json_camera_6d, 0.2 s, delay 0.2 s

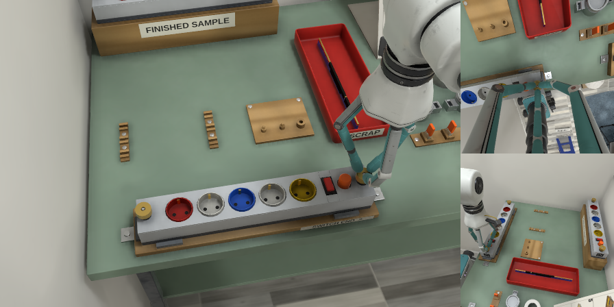R 205 24 675, 2 59 80, 84 43 -33, 8, tips 0 -11 200, 9 5 199, -9 6 199. Camera 645, -2 -59 -80
{"arm": {"position": [0.205, 0.024, 0.675], "rotation": [0.540, -0.683, 0.492, 0.842, 0.425, -0.333], "gripper": 0.008, "thumb": [0.000, -0.011, 0.200], "index": [0.009, 0.005, 0.199], "middle": [-0.009, 0.006, 0.199]}}

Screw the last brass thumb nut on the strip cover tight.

{"arm": {"position": [0.205, 0.027, 0.678], "rotation": [1.000, -0.012, -0.015, 0.001, 0.805, -0.593], "gripper": 0.008, "thumb": [0.000, -0.010, 0.200], "index": [0.010, 0.005, 0.200], "middle": [-0.010, 0.005, 0.200]}}
